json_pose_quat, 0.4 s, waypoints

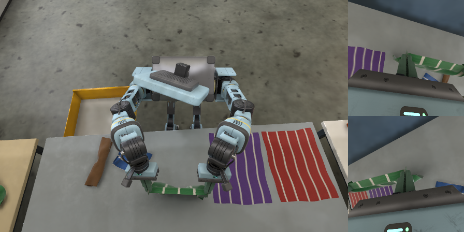R 697 -122 1200, 51 15 -85, -2 -98 -18, 2. L 695 110 1199, 51 -15 -85, 0 -99 17, 2. Base. Camera 776 23 2000, -45 -7 -89, -4 100 -5
{"right": {"position": [0.697, -0.122, 1.200], "rotation": [0.085, -0.960, 0.033, -0.264], "gripper": 0.002}, "left": {"position": [0.695, 0.110, 1.199], "rotation": [0.081, 0.961, 0.021, 0.262], "gripper": 0.002}, "base": [0.000, 0.000, 0.000]}

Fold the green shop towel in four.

{"right": {"position": [0.695, -0.125, 1.186], "rotation": [0.082, -0.961, 0.033, -0.261], "gripper": 0.000}, "left": {"position": [0.693, 0.113, 1.186], "rotation": [0.078, 0.962, 0.025, 0.262], "gripper": 0.000}}
